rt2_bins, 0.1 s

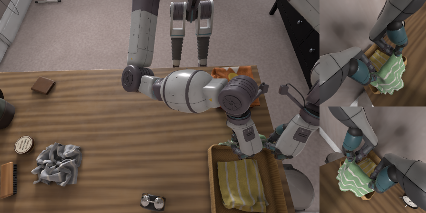R 750 90 980, -8 0 -100, 93 36 -7, 0, tips 21 42 153, 29 61 154, 5 62 154. L 754 204 980, -9 0 -100, -93 35 9, 0, tips 21 -44 154, 30 -63 155, 4 -62 154. Base. Camera 892 -157 1641, -41 -5 -91, 0 100 -6

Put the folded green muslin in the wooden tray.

0 137 128 126 128 130 128 255 128 128 128 128 128 128 128 128 128 137 128 126 129 130 128 255 128 128 128 128 128 128 128 128 128 128 128 128
